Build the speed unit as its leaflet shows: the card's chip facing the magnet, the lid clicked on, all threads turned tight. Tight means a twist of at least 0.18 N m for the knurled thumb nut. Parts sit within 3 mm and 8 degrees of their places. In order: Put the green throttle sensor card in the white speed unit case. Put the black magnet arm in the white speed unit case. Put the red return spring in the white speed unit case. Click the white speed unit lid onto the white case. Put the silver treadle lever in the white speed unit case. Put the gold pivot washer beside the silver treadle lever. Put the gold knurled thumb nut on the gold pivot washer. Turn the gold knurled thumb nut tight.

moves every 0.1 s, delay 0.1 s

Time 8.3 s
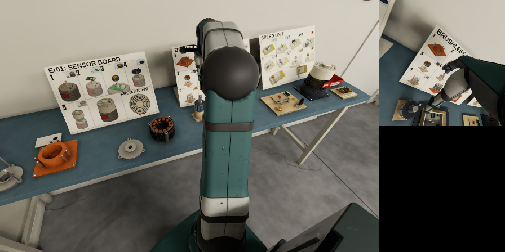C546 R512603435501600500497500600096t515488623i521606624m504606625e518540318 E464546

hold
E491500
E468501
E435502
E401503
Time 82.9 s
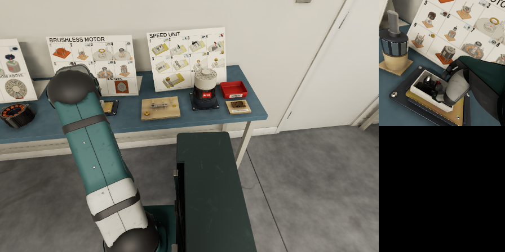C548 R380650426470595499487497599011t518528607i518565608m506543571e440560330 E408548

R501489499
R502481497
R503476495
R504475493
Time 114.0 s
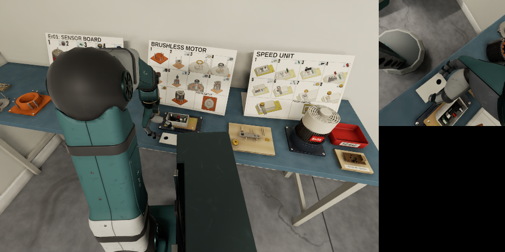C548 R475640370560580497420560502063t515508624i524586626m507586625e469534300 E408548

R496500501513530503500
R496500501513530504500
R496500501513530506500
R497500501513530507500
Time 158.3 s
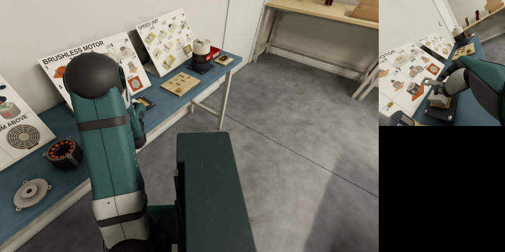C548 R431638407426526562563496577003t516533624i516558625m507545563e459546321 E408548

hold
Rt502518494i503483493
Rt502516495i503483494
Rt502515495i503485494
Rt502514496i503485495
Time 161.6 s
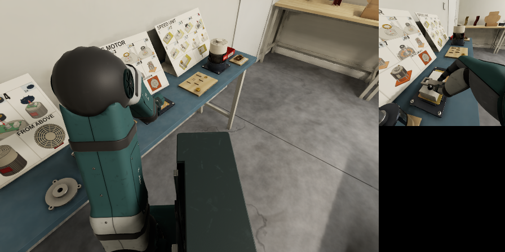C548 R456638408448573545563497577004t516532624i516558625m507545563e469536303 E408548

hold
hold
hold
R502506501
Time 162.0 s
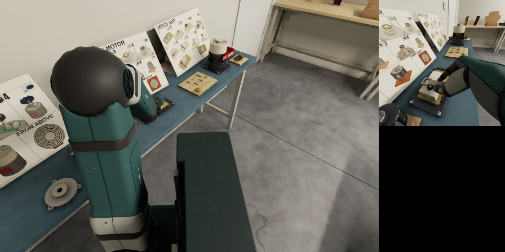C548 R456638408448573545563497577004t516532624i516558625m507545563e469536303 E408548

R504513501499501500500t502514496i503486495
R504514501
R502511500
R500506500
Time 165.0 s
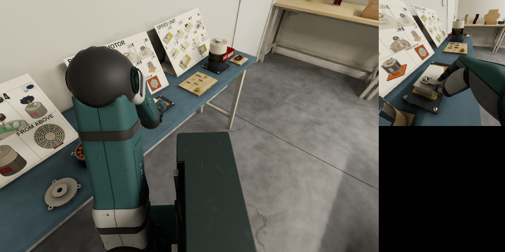C548 R458646408449573545564498577004t517532624i516558625m507545563e469539310 E408548

Rt500499500i500501500
Rt500497500i499503500
Rt500495500i499505500
Rt499495500i499507500m500498503
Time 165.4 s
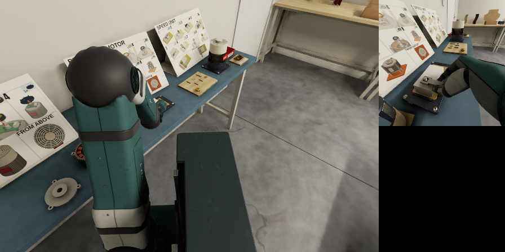C548 R458646408449573545564498577007t517530625i516560626m507545563e469539310 E408548

Rt499498500i500505500m500497505
Rm500499507
Rt499501500m500500504
R502496498m500500503
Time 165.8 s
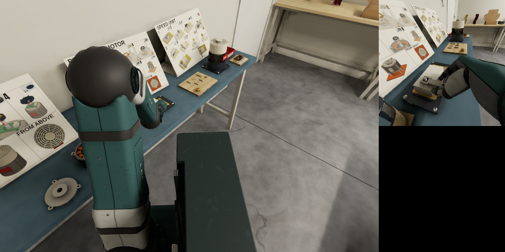C548 R458646408449573545564498577012t516527625i515566626m507542568e469539310 E408548

R505492496500500499500m500500502
R506487494500501499500m500500502
R505483495m500500502
R503477497m500500502
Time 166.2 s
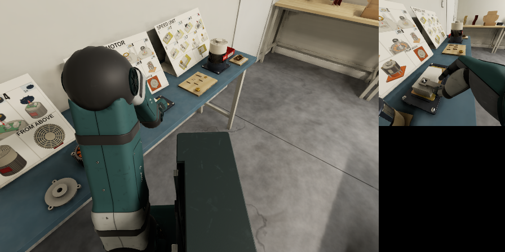C548 R459643406450574545565497576012t515527625i515566626m507542571e470537306 E408548

R501476499
R500484500m500501502
hold
hold
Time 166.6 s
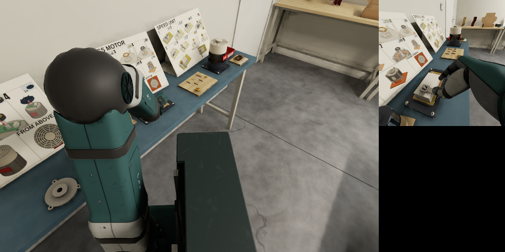C548 R460634406450574546565497576012t515527625i515566626m507543573e470534299 E408548

R500500500
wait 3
Rt499496501i499505501
Rt499484502i499518502
Rt500471501i500528501
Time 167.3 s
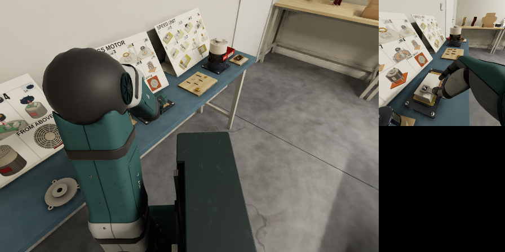C548 R460634406450574546565497576016t515525625i515569626m507543574e470534298 E408548

Rt500467498i500532497
Rt501475496i501522496
hold
hold
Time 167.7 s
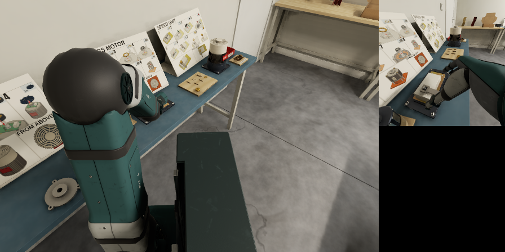C548 R460634406450574546565497576067t515491624i515603624m507543574e470534298 E408548

hold
hold
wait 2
R501497503501499498500t500515502i500486502
R502495506503497495500t500517499i500484499
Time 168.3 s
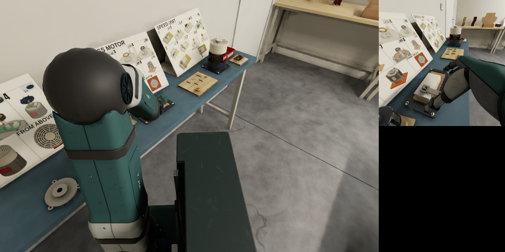C548 R460634406450574546565497576071t516488623i515605624m507543574e470534298 E408548

R504491509505495491500t500515497i500485497
R505487513507494488500t500511491i500488487
R506485515508493486500t500512484i500488484
R506486515508493486500t500511486i501490487
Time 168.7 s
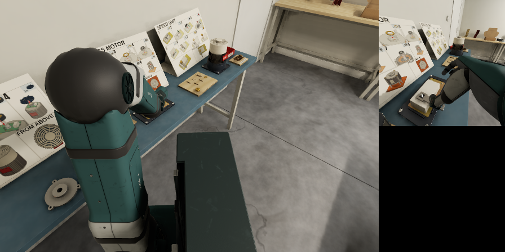C548 R462630410457577548557482580039t516509618i515582617m507543574e470534299 E408548

R506485515508494485500t500511491i501491494
R507485515508494485500t501510497i501492499
R507485516508494485500t500501499i501495499
R506486516508495484500t501506498i502491497m500500498
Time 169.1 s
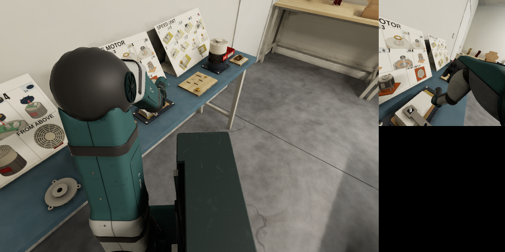C548 R465623417470579554543461581020t516522607i517571608m507543574e471535300 E408548

R506486515508495484500t500501500i500499500m499500500
R506487514508496485500
R505489512507497488500t500499500i500500501
R503492508505498491500t500507497i501492497m500500498
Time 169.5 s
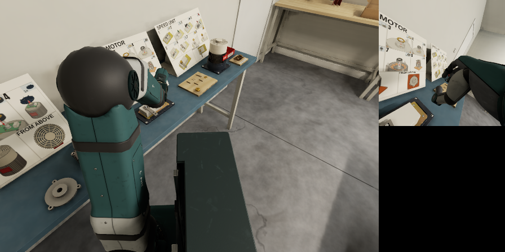C548 R468618424484578561526444578017t517524607i517568607m506543574e471535303 E408548

R501496504502499495500t501502500i500501500m500500501
R500498502m500500501
Ri499505502
R500500500
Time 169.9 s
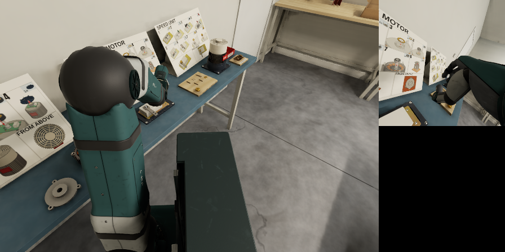C548 R469616426488577563521440577014t517526606i517568607m506543574e471536304 E408548

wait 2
B500500503
B500500513
B500500529
R499500500 B500500544
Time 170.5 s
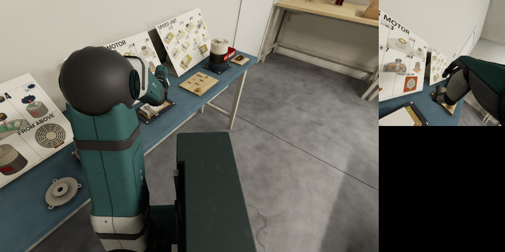C548 R469616426488577563521440577015t518526607i517569608m506543574e471536304 E408548

B500500556
R499500500 B500500564
B500500570
B500500572
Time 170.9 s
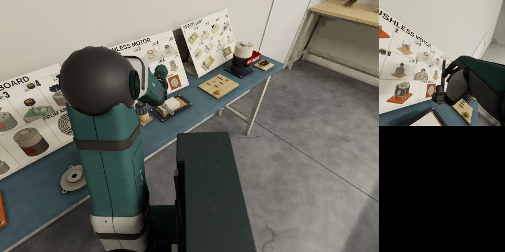C548 R469616426487577563521440577015t518526607i517569608m506543574e471536304 E408548

B500500571
B500500566
B500500558
B500500547
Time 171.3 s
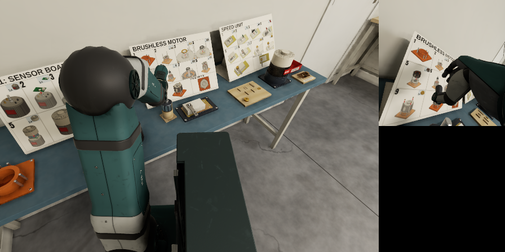C548 R469616426487577563521440577015t518526607i517569608m506543574e471536304 E408548

B500500533
R500500500 B500500518
B498500505
R501500500 B493500499
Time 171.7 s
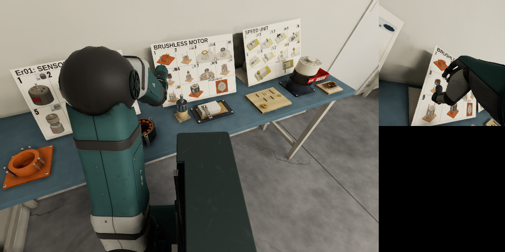C548 R469616426488577563521440577015t518526607i517569608m506543574e471536304 E408548

B486500497
B478500498
B471500498
B464500497
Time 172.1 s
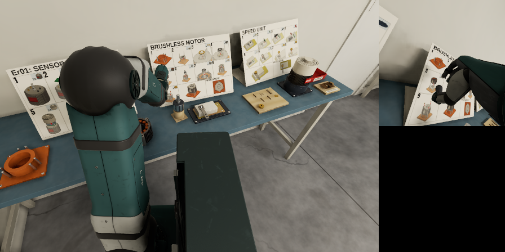C548 R469616426488577563521440577015t518526607i517569608m506543574e471536304 E408548

B457500496
B451500496
B446500496
B441500496
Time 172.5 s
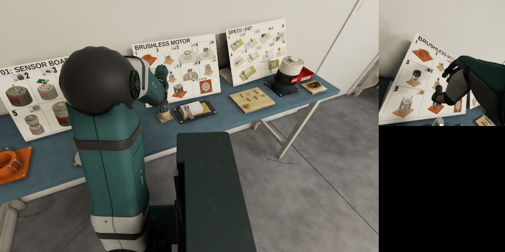C548 R469616426488577563521440577015t518526607i517569608m506543574e471536304 E408548

B437500495
B433500494
B430500494
B429500495
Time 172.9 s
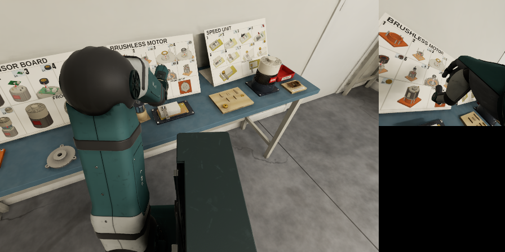C548 R469616426488577563521440577015t518526607i517569608m506543574e471536304 E408548

B428501494
B427501494
B428500496
B430500497
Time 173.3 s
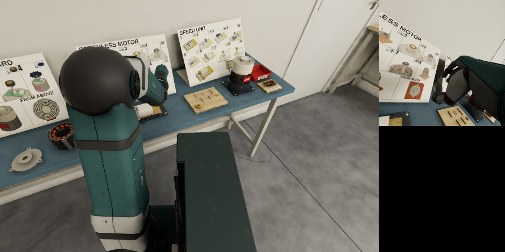C548 R469616426488577563521440577015t518526607i517569608m506543574e471536304 E408548

B431500495
B435500494
B438500495
B443500495
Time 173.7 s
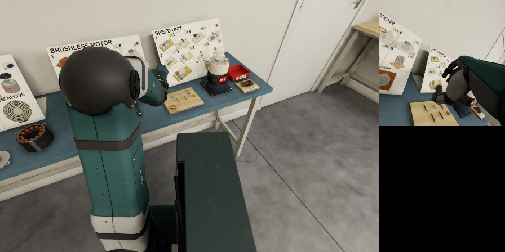C548 R469616426488577563521440577015t518526607i517569608m506543574e471536304 E408548

B447500496
B453500496
B460500497
B467500497
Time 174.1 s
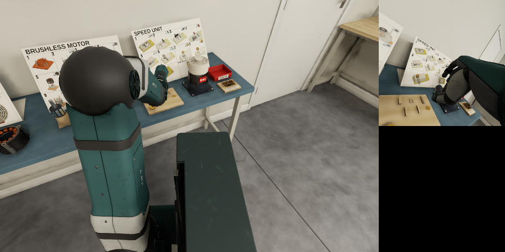C548 R469616426488577563521440577015t518526607i517569608m506543574e471536304 E408548

B474500498
B480500498
B488500499
hold
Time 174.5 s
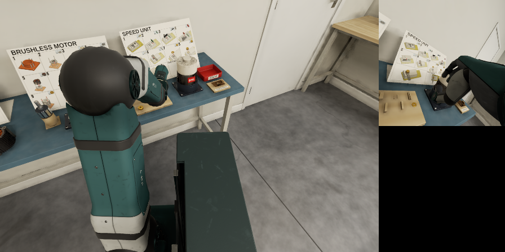C548 R469616426488577563521440577015t518526607i517569608m506543574e471536304 E408548

hold
hold
hold
hold
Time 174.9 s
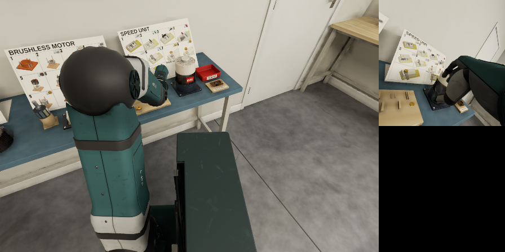C548 R469616426488577563521440577015t518526607i517569608m506543574e471536304 E408548

hold
R499504503497500499500
R498509507494499498500
R497515512490498496500
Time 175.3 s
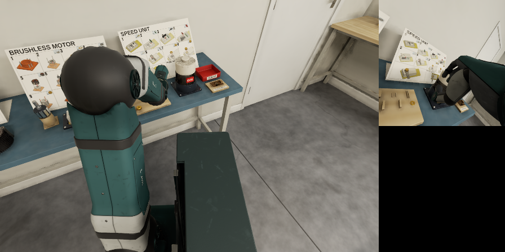C548 R469617427488579560520442579015t518526607i517569608m506543574e471536304 E408548

R496520517486497495500
R495523520483496495500
R495525520482496494500
R496525520483495494500
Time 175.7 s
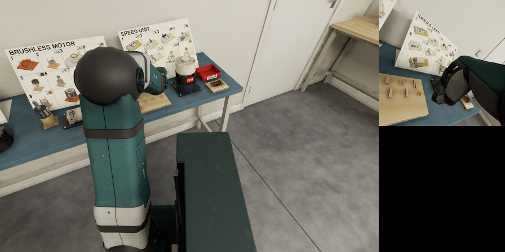C548 R467627433492591542513460591015t518526607i517569608m506543574e471540312 E408548

R496525520483495495500
R495525521483495495500
R495525520484495495500
R496521517486495496500
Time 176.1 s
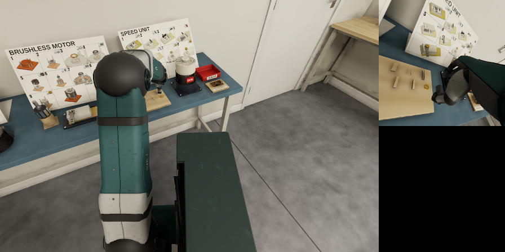C548 R465638441497599517503484599015t518526607i517569608m506543574e470548325 E408548

R497516512490496497500
R498509507495498499500
R499503503498499500500
hold
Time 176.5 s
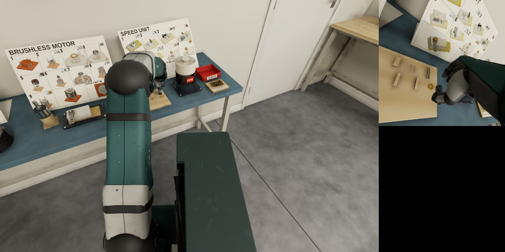C548 R464644445500600503498497600015t518526607i517569608m506543574e469556334 E408548

R500500500500500500500
hold
hold
R500509500
R500518499
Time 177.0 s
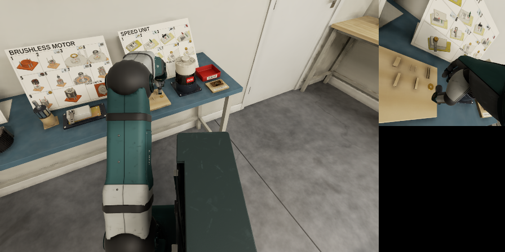C548 R464645445501600503498497600015t518526607i517569608m506543574e469557334 E408548

R500523499500501501500
R500522500
R500519500
R500513500
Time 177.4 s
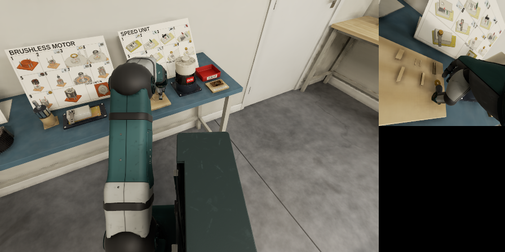C548 R464654445500600503499497600015t518526607i517569608m506543574e469560337 E408548

R500507499
R500504499
Rt499499500
hold
Rt500504501i501495500
hold
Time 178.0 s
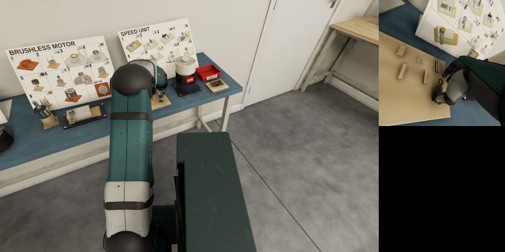C548 R464656445500600503499497600015t517526606i517569608m506543574e469561338 E408548

hold
Ri500495500
Ri500495500
Rt500499500
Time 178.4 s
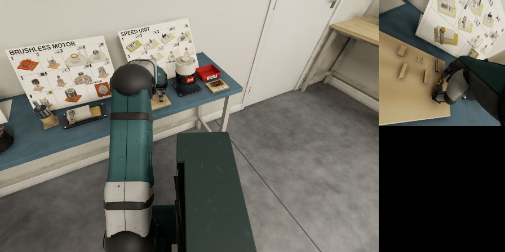C548 R464656445500600503499497600010t517528606i518564608m506543574e469561338 E408548

Rt500498500i501495500
Ri501495500
Ri501495500
Ri500495500
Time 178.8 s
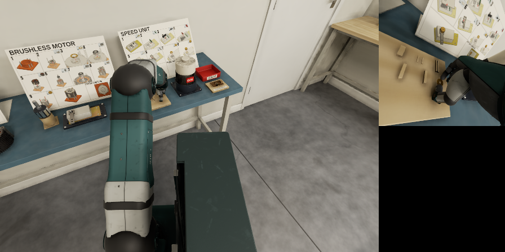C548 R464656445500600503499497600009t518527606i519559608m506543574e469561338 E408548

Ri500495500
Rt500501500i500499499
Rt500504499i500498498m500500499
Rt500506498i501496497m500500497
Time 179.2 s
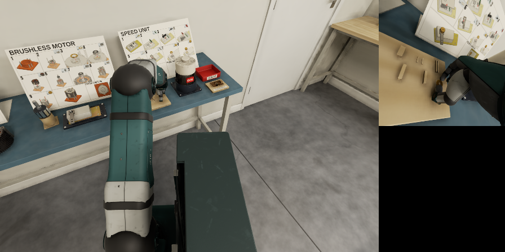C548 R464656445500600503499497600008t517526606i519556608m506543574e469561338 E408548

Ri501494497
Rm500500497
Rm500500497
Rm500500497
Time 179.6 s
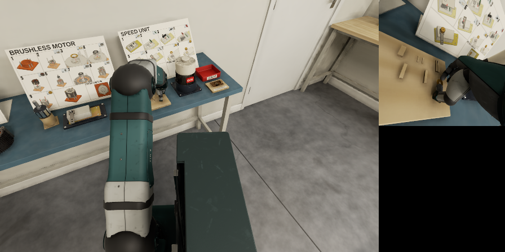C548 R464656445500600503499497600007t517529607i518558608m506543571e469561338 E408548

hold
R501503501m500500497
R501500501
R501493501m500500497
R500482501
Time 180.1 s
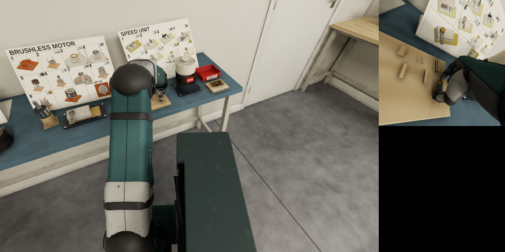C548 R464656445500600503499497600007t518529607i518558608m506543567e469561338 E408548

R497473499t500501498i501494497m500501497
R492469498500499500500t500500499i501496498m500501499
R482475493500497500500m500501500
R469484488500494500500t499500499i501496498m500500502
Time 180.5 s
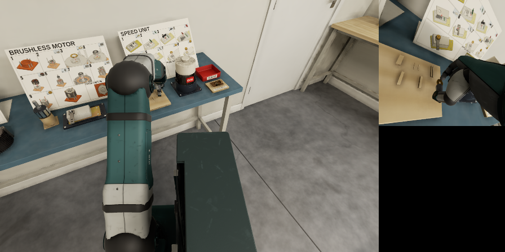C548 R463646445500600503499497600007t518528607i518558609m506544564e469557334 E408548

R458493483499492500500
R452497481499492500500
R449498481499491500500
R448499480499491500500t500502499m500500501
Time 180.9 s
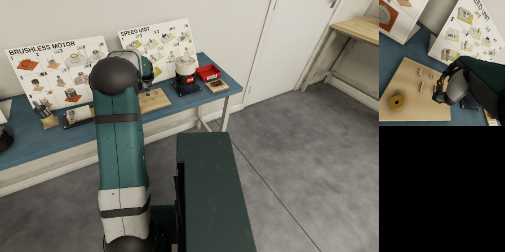C548 R447642438500600503488497599008t517527606i519557608m506544566e463552329 E408548

R447499480499491500500
R447499480499491500500t500503499i500496498m500500499
R447499480500491500500t500503498i501495497
R448499479500491500500t500503498i501494497m500501498
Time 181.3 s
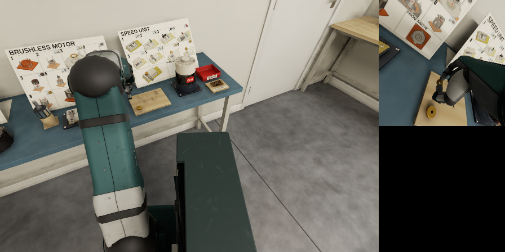C548 R425641430500600502475498597008t517528607i518557608m506544566e456550325 E408548

R447499479499491500500t500504497i501493496m500501498
R447499479499491500500i501493496
R447500480499490500500t500503498
R448499479500490500500t500503498m500500499
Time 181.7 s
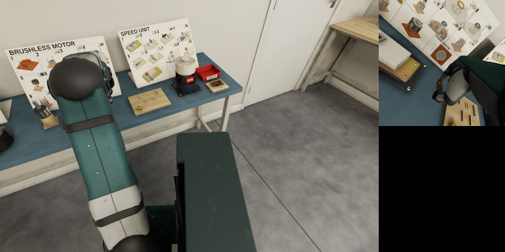C548 R403641421500600501462499592008t518529607i518558609m506545564e449550322 E408548

R448499479500491500500i501494497
R448498479500491501500t499502498
R447499479499491500500t499501498i501495497
R449500480499491500500t499502498i501494497
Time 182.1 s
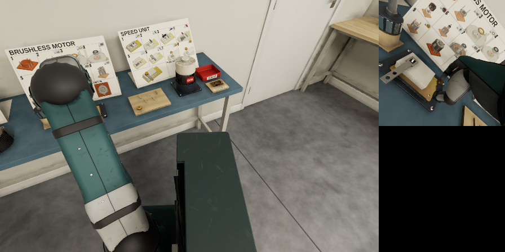C548 R382640413500600501449499586008t518529607i518558609m506545563e441551321 E408548

R456499482500493500500t500501498m500500501
R467499486500495501500i501495497
R479499491500497501500t500500499i501496498m500499502
R490500496m500499503
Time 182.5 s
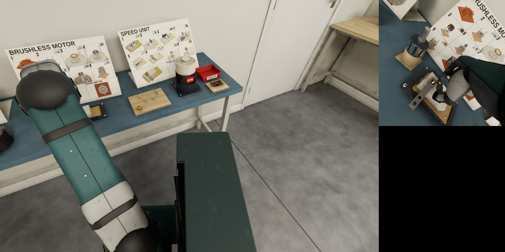C548 R364640406500600500440500580008t517528607i518558609m506545563e434554320 E408548

hold
R499500499
hold
hold
